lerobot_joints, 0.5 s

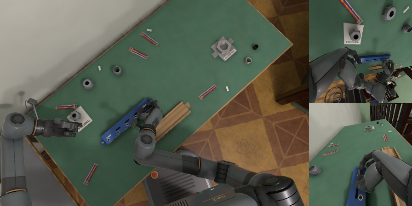R joints 7 -4 -55 92 -45 -95 149, 497 31 30, 66 25 -71, 20 -97 -15, 8, tips 17 28 108, 25 60 110, 6 44 68, -13 41 61. L joints 45 73 -66 61 -41 96 -125, 491 300 134, -40 -92 -1, 1 -2 100, 16, tips 17 -24 107, 26 -68 109, 6 -44 75, -13 -41 66. Torso joints 622. Camera 319 44 1057, 17 -5 -98, -34 -94 -1
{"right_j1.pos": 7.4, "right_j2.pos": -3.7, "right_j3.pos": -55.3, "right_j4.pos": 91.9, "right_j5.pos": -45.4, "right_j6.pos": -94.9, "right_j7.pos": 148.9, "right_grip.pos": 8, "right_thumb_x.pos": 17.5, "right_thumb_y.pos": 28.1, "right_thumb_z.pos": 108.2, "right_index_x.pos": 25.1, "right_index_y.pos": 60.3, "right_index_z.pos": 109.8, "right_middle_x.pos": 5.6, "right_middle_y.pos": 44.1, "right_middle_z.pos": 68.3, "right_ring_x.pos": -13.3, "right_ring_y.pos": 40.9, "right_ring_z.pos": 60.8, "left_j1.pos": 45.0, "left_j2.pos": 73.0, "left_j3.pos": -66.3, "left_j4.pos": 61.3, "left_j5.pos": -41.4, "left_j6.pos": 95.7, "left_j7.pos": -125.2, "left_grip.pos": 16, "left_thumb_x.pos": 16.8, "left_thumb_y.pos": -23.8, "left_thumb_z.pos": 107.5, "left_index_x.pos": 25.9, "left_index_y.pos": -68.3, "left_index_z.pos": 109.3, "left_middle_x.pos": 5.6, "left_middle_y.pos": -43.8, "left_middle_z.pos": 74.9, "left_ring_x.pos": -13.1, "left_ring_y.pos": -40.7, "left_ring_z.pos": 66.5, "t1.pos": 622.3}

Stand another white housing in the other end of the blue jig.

{"right_j1.pos": 9.6, "right_j2.pos": -1.1, "right_j3.pos": -56.8, "right_j4.pos": 92.6, "right_j5.pos": -41.6, "right_j6.pos": -95.8, "right_j7.pos": 150.3, "right_grip.pos": 0, "right_thumb_x.pos": 18.3, "right_thumb_y.pos": 31.4, "right_thumb_z.pos": 107.0, "right_index_x.pos": 25.1, "right_index_y.pos": 56.2, "right_index_z.pos": 107.8, "right_middle_x.pos": 5.6, "right_middle_y.pos": 44.1, "right_middle_z.pos": 68.4, "right_ring_x.pos": -13.4, "right_ring_y.pos": 40.9, "right_ring_z.pos": 60.9, "left_j1.pos": 45.0, "left_j2.pos": 72.9, "left_j3.pos": -66.3, "left_j4.pos": 61.2, "left_j5.pos": -41.4, "left_j6.pos": 95.6, "left_j7.pos": -125.3, "left_grip.pos": 17, "left_thumb_x.pos": 16.8, "left_thumb_y.pos": -23.7, "left_thumb_z.pos": 107.5, "left_index_x.pos": 25.9, "left_index_y.pos": -68.2, "left_index_z.pos": 108.5, "left_middle_x.pos": 5.6, "left_middle_y.pos": -43.9, "left_middle_z.pos": 74.2, "left_ring_x.pos": -13.2, "left_ring_y.pos": -40.7, "left_ring_z.pos": 66.6, "t1.pos": 623.4}
